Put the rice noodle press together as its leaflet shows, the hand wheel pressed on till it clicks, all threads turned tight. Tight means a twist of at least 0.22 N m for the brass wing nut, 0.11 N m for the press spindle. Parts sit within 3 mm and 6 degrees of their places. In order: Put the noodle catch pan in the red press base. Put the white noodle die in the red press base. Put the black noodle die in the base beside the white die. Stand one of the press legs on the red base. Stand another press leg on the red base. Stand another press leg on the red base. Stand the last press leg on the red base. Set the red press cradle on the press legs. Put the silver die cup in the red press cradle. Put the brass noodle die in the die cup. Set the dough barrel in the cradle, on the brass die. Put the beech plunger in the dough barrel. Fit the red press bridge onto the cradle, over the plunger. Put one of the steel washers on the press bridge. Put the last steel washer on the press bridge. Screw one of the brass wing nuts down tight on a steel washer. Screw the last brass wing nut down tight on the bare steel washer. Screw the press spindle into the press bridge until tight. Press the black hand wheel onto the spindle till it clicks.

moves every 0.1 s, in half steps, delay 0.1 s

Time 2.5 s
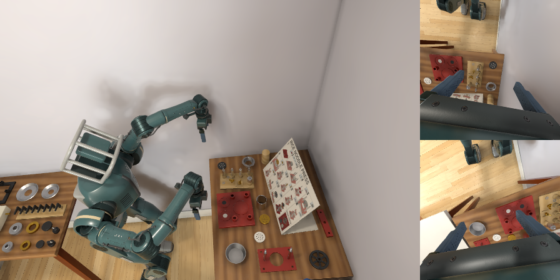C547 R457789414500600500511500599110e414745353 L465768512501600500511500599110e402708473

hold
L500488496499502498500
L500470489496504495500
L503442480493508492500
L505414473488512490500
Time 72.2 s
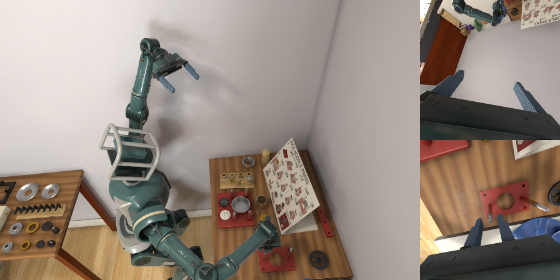C547 R529824373500600500600500504032e469764328 L461650462562539431571511570110e397696485

R500542500
R500522500
R500512500
hold
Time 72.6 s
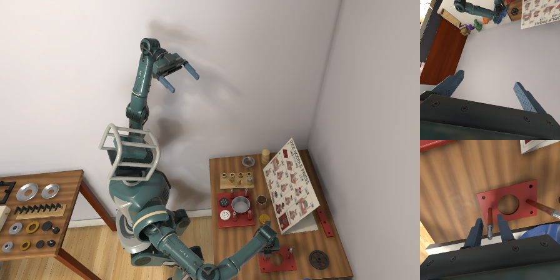C547 R529834373500600500600500504032e470766328 L461650462562539431571511570110e397696485

hold
R500500500500498500468
hold
hold
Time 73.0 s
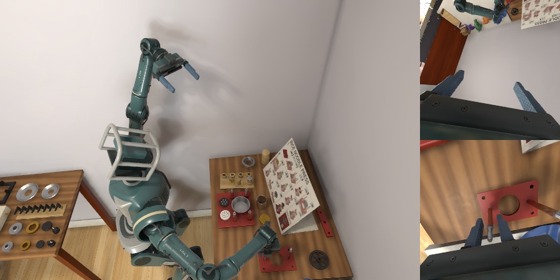C547 R529835373500600500600500504026e470767328 L461650462562539431571511570110e397696485

hold
hold
hold
R500496500
R500482500
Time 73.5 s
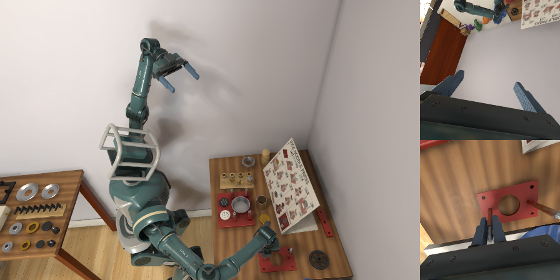C547 R529835373500600500600500505013e470767328 L461650462562539431571511570110e397696485

R499462503499502498500
R497438516499512498500
R493424528499522498500
R489424540501528497500
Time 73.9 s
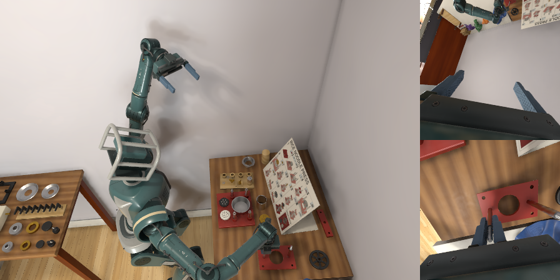C547 R529828373499600500600501501013e470765328 L461650462562539431571511570110e397696485

R487430545500532496500
R485436551501536497500
R485440552501536497500e515470522
R484450555499536498500
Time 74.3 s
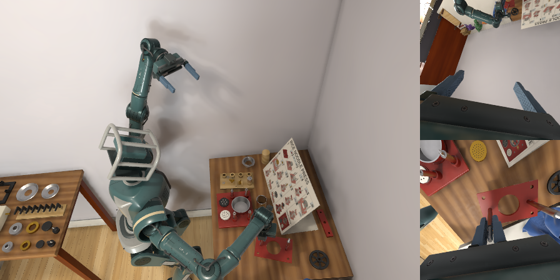C547 R526812384499600500596501474013e472761331 L461650462562539431571511570110e397696485

R482458560499536498500
R480468567499536498500
R481476569501536497500
R480484572499536498500
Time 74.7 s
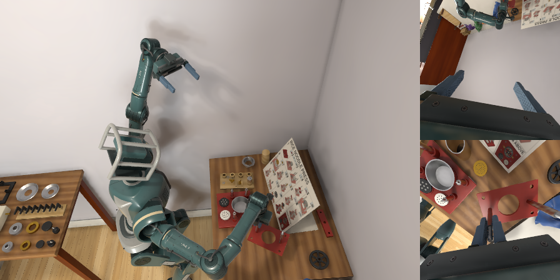C547 R522805398499600500586501449013e476756337 L461650462562539431571511570110e397696485

R477488577499536498500
R476492579499536496500
R477494577499536496500
R477494577499536498500
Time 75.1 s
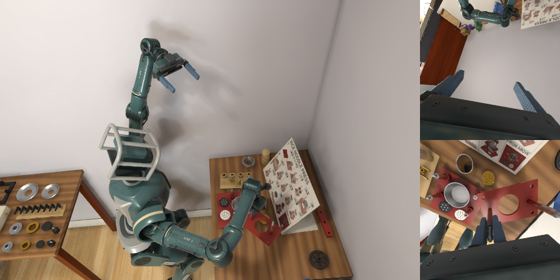C547 R517803414499600500569500428013e481753347 L461650462562539431571511570110e397696485

R477492577499536498500e517478558
R477492577499536498500
R477492577499536498500
R477494577499536498500
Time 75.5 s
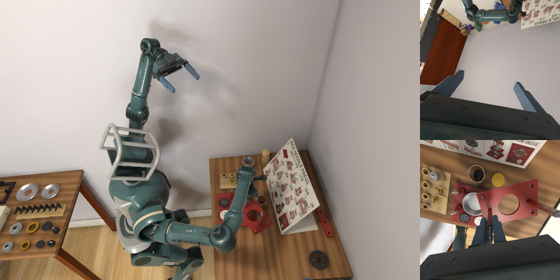C547 R513802430499600500547500412013e485750359 L461650462562539431571511570110e397696485

R477494577499536498500
R477494577499536498500
R477494577499536498500
R479498570499534498500
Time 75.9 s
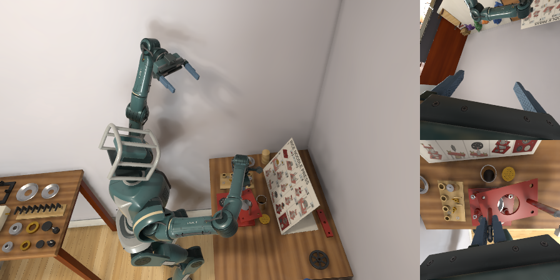C547 R509802445499600501525501403013e487748372 L461650462562539431571511570110e397696485

R482504560497530499500
R488512537497518499500
R495516515
R499510503
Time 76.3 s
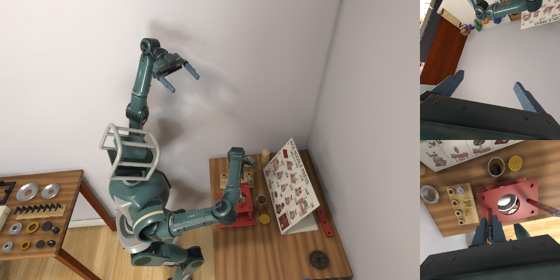C547 R505804458500600500504500400013e488747384 L461650463562539431571511570110e397696485

hold
hold
hold
hold
R499496498496502501500
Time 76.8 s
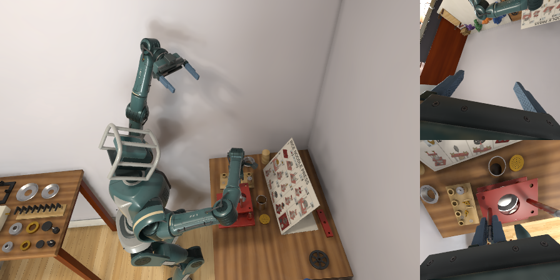C547 R505805458500600501505501400013e488748384 L461650463562539431571511570110e397696485

R501500497
R502506495497504499500
R504512494
R502512495498502501500
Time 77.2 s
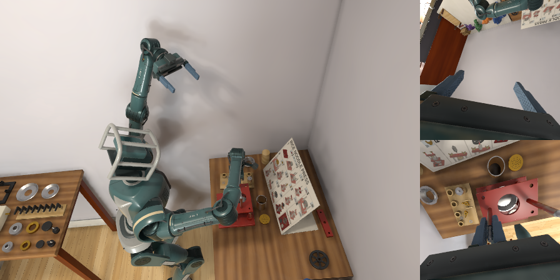C547 R505806457500600500503500400013e488749384 L461650463562539431571511570110e397696485

R502512499
R500514500
R498516501
R497516499
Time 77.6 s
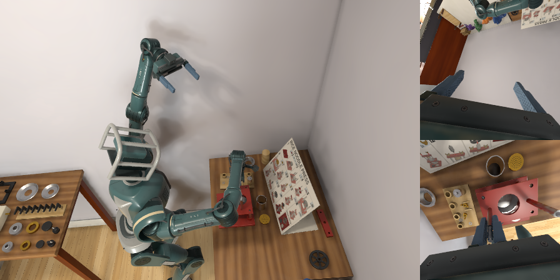C547 R506809457500600500502500400013e489750384 L461650462562539431571511570110e397696485

R499510498
R499504498
hold
hold
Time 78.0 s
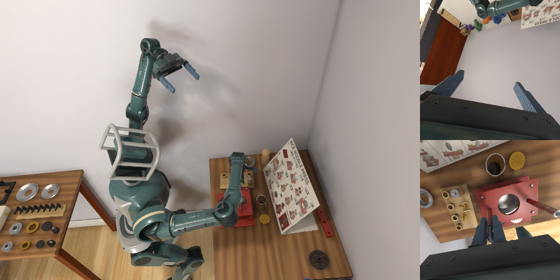C547 R506812457499600500502500400013e489752384 L461650462562539431571511570110e397696485

hold
R500500500500500500511
hold
hold
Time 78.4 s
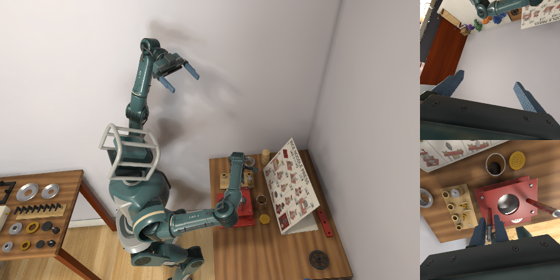C547 R505812457499600500502500400023e489752384 L461650462562539431571511570110e397696485

hold
R500492500
R500474500
R500450500e492470501
R500426500
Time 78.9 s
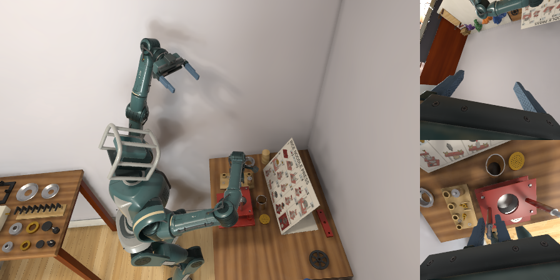C547 R506810457500600500502500400024e489751384 L461650462562539431571511570110e397696485

R505420507500492500540
R513432519500480500540
R515450524500474500540
R514466520500478500540
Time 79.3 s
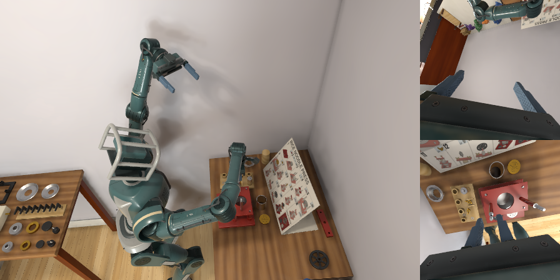C547 R507795459500600500509500400034e487744387 L461650462562539431571511570110e397696485

R509480512500486500540
R504492505500494500540
R501498502499498498535
R500500500
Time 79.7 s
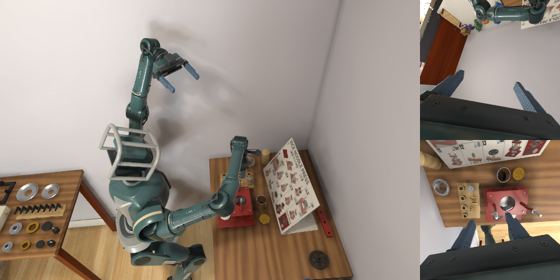C547 R509790462499600500520500402070e486742391 L461650462562539431571511570110e397696485

R500500500500500500500
hold
B501499503
B507496514
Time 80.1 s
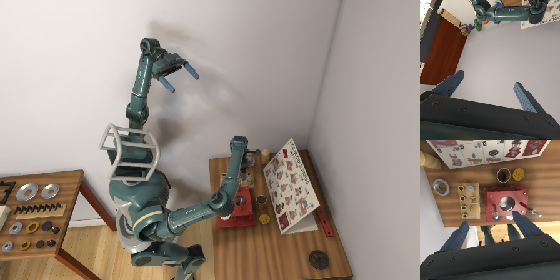C547 R509790462500600500520500402096e486742391 L461650462562539431571511570110e397696485

B515492530
B524488547
B530485559
B533484566
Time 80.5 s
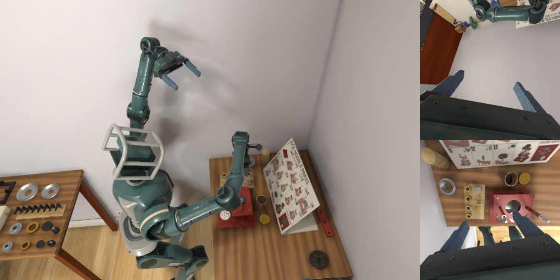C547 R512790471500600500528500404096e495742399 L464650468567539437565511575110e399696485

B533483566
B531484562
B526487552
B518491538
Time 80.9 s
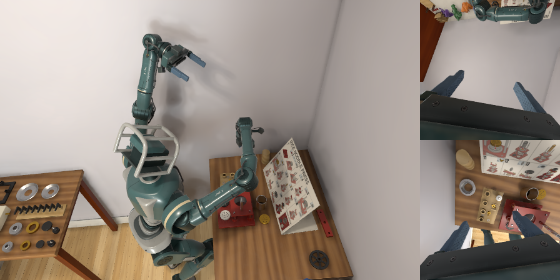C547 R518790495500600500546500411096e514742420 L471650483578539450550511586110e404696487

B509495520
hold
hold
hold
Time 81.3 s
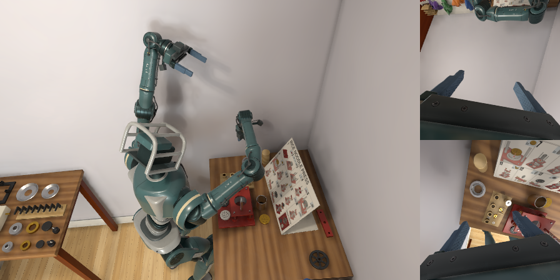C547 R518790504500600499552500415096e520742430 L473650489581539456543511590110e405696488

hold
hold
hold
R500502500
R503518507
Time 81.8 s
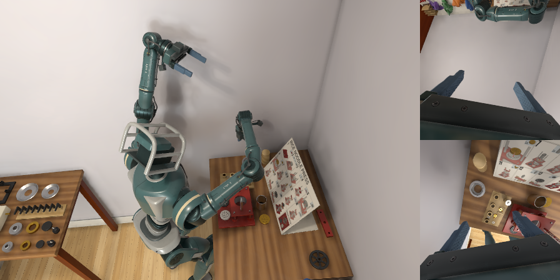C547 R518790504500600500552500415096e520742429 L473650488581539456543511589110e405696488

R504538516
R506566528
R507588536
R510600539
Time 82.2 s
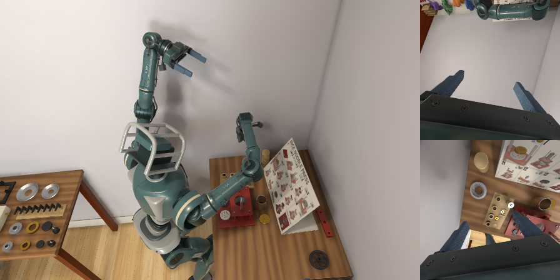C547 R519797507500600500552500414096e520746432 L473650488581539456543511589110e405696488

R511600541
R511600541502498499500
R510600539
R510594537
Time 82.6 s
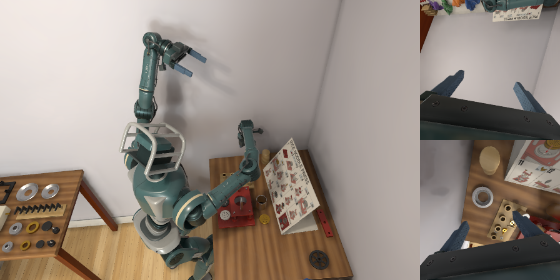C547 R521819515500600499552500415096e518758441 L473650488581539456543511590110e405696488

R507582531
R505560519
R502538510
R501518504
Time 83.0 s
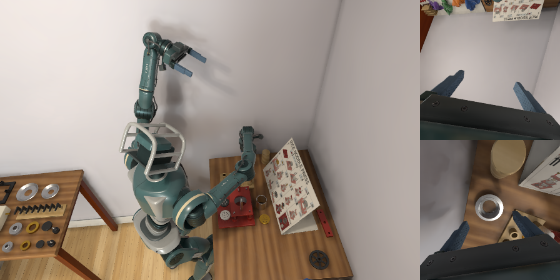C547 R523836521500600500553500415096e513769448 L473650488581539456543511590110e405696488

hold
hold
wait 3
R499500498
hold
